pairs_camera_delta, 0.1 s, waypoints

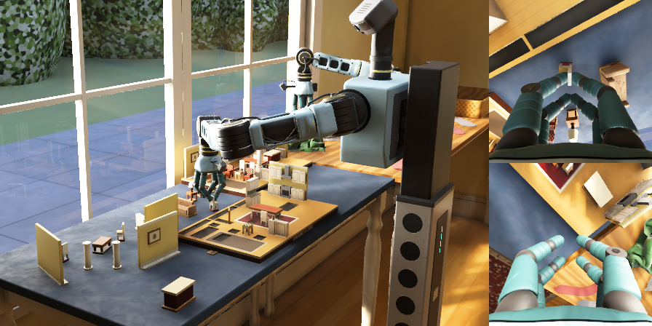R 217 -177 2415, -1 96 27, -25 -26 93, 16, tips 19 -17 131, 19 16 131, -19 16 131, -19 -17 131. L -112 101 2014, -2 96 27, -84 13 -52, 0, tips 19 7 131, 19 -9 132, -19 -5 130, -19 6 130. Base. Camera 671, 1 -96 -27

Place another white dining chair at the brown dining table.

R: position x=+0 y=+0 z=+1 rotation rx=-0.2 ry=-0.2 rz=+0.1 grip=-1 thumb thumb_x=+0 thumb_y=+0 thumb_z=+0 index index_x=+0 index_y=+0 index_z=+0 middle middle_x=+0 middle_y=+1 middle_z=+0 ring ring_x=+0 ring_y=+0 ring_z=+0 | L: position x=+10 y=-18 z=-19 thumb thumb_x=+0 thumb_y=-11 thumb_z=-5 index index_x=+0 index_y=+18 index_z=-9 middle middle_x=+0 middle_y=+13 middle_z=-7 ring ring_x=+0 ring_y=-14 ring_z=-7 | base forward=+0 left=+0 turn_left=+0.0
